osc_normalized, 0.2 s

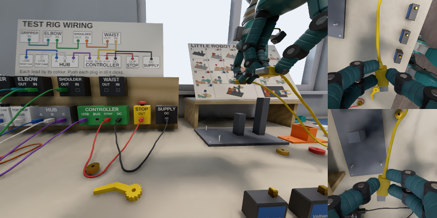R 520 -231 207, 0 10 -99, -100 2 0, 8, tips 0 -12 143, 12 13 145, -12 14 146. L 374 -177 211, -1 11 -99, -98 -21 -2, 8, tips 0 12 144, 12 -12 146, -12 -13 147. Base. Head 0 9. Camera 189 0 171, 99 0 -16, 0 -100 0

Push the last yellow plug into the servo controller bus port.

[0.002, 0.007, 0.190, 0.000, 0.000, -0.106, 1.00, 0.000, 0.000, 0.000, 0.000, 0.000, 0.000, 0.000, 0.000, 0.000, 0.034, 0.055, 0.190, 0.000, -0.016, -0.144, 1.00, 0.000, 0.000, 0.000, 0.000, 0.000, 0.000, 0.000, 0.000, 0.000, 0.000, 0.000, 0.000, 0.000, 0.000]
